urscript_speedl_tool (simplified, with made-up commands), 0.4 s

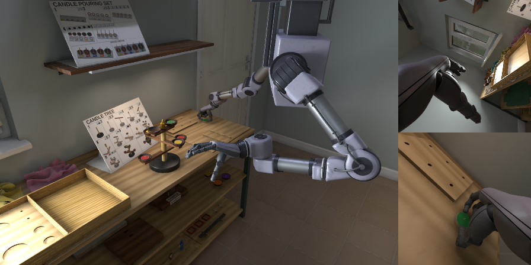R 51 834 1890, -2 100 1, -87 -3 49, 20, tips 15 22 109, 23 69 110, 5 43 74, -11 40 66, -27 38 59. L 13 542 836, -66 61 -43, 74 62 -25, 96, tips 15 12 123, 26 -105 124, 5 -106 125, -16 -106 122, -40 -102 103. Base. Camera 851, 1 44 90, 100 -1 0

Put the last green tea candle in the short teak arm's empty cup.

right: speedl(in_tool([0.001, 0.000, -0.028, 0.00, 0.00, 0.00]), a=5)
right: rq_move(245)
right: set_thumb([0.002, 0.008, -0.002])
right: set_index([0.001, -0.010, -0.004])
right: set_middle([0.000, 0.000, -0.010])
right: set_ring([0.000, 0.000, -0.006])
right: set_little([0.001, 0.000, -0.008])
left: speedl(in_tool([0.000, 0.000, 0.000, 0.00, 0.00, 0.00]), a=5)
left: rq_move(0)
left: set_thumb([0.000, 0.000, 0.000])
left: set_index([0.000, 0.000, 0.000])
left: set_middle([0.000, 0.000, 0.000])
left: set_ring([0.000, 0.000, 0.000])
left: set_little([0.000, 0.000, 0.000])
set_base([0.000, 0.000, 0.000])
